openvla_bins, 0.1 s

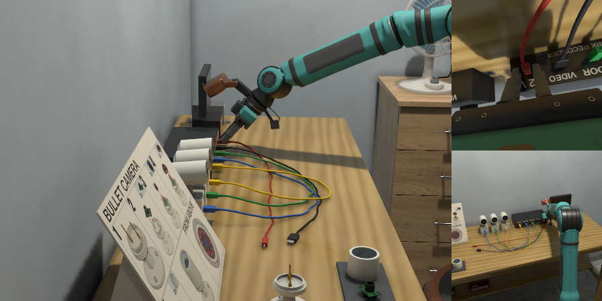R -2 -38 1960, -65 71 27, -6 30 -95, 22. Base. Camera 617, 1 -95 -31

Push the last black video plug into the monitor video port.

136 121 121 128 123 126 51 128 128 128
